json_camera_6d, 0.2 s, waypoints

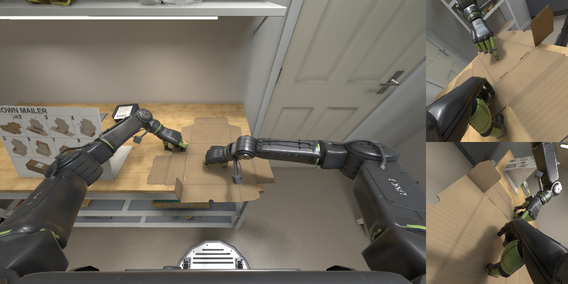R 10 105 643, 4 44 90, -99 -12 10, 46, tips 12 5 124, 13 88 125, 6 44 73, -10 41 65, -22 39 59. L -183 48 718, 8 68 73, -98 -6 17, 29, tips 16 -17 107, 16 -78 108, 6 -44 74, -10 -41 66, -22 -39 60. Base. Head 0 48. Camera 1424, 0 -67 -74
{"right": {"position": [0.010, 0.105, 0.643], "rotation": [-0.150, 0.891, -0.429, -0.988, -0.118, 0.100], "gripper": 0.046, "thumb": [0.012, 0.005, 0.124], "index": [0.013, 0.088, 0.125], "middle": [0.006, 0.044, 0.073], "ring": [-0.010, 0.041, 0.065], "little": [-0.022, 0.039, 0.059]}, "left": {"position": [-0.183, 0.048, 0.718], "rotation": [-0.158, 0.732, -0.662, -0.984, -0.059, 0.169], "gripper": 0.029, "thumb": [0.016, -0.017, 0.107], "index": [0.016, -0.078, 0.108], "middle": [0.006, -0.044, 0.074], "ring": [-0.010, -0.041, 0.066], "little": [-0.022, -0.039, 0.060]}, "base": [0.000, 0.000, 0.000], "head": [-0.001, 0.837]}

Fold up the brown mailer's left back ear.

{"right": {"position": [0.015, 0.116, 0.656], "rotation": [-0.152, 0.884, -0.442, -0.986, -0.107, 0.126], "gripper": 0.048, "thumb": [0.015, 0.005, 0.125], "index": [0.015, 0.091, 0.125], "middle": [0.006, 0.044, 0.073], "ring": [-0.010, 0.041, 0.064], "little": [-0.021, 0.039, 0.059]}, "left": {"position": [-0.179, 0.048, 0.719], "rotation": [-0.158, 0.731, -0.664, -0.983, -0.056, 0.172], "gripper": 0.029, "thumb": [0.015, -0.016, 0.108], "index": [0.015, -0.078, 0.107], "middle": [0.006, -0.044, 0.075], "ring": [-0.010, -0.041, 0.066], "little": [-0.021, -0.039, 0.060]}, "base": [0.000, 0.000, 0.000], "head": [-0.002, 0.836]}
